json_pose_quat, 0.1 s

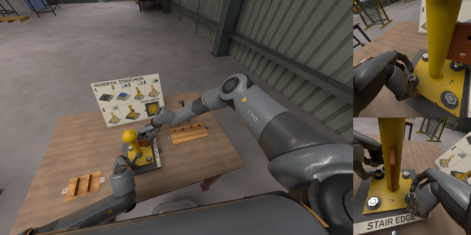R 476 118 904, -36 11 -93, 37 93 -4, 6, tips 17 29 108, 25 58 109, 6 44 64, -13 42 56. L 370 195 897, 29 -23 -93, -52 -85 5, 12, tips 18 -26 107, 26 -66 109, 6 -44 75, -13 -40 67. Base. Camera 126 -11 1523, 63 -9 -77, -14 -99 0
{"right": {"position": [0.476, 0.118, 0.904], "rotation": [0.192, -0.187, -0.963, -0.019], "gripper": 0.006, "thumb": [0.017, 0.029, 0.108], "index": [0.025, 0.058, 0.109], "middle": [0.006, 0.044, 0.064], "ring": [-0.013, 0.042, 0.056]}, "left": {"position": [0.370, 0.195, 0.897], "rotation": [0.073, 0.946, -0.262, 0.175], "gripper": 0.012, "thumb": [0.018, -0.026, 0.107], "index": [0.026, -0.066, 0.109], "middle": [0.006, -0.044, 0.075], "ring": [-0.013, -0.040, 0.067]}, "base": [0.000, 0.000, 0.000]}

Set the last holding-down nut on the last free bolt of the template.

{"right": {"position": [0.476, 0.118, 0.902], "gripper": 0.000, "thumb": [0.018, 0.035, 0.106], "index": [0.024, 0.051, 0.105]}, "left": {"ring": [-0.013, -0.040, 0.066]}}
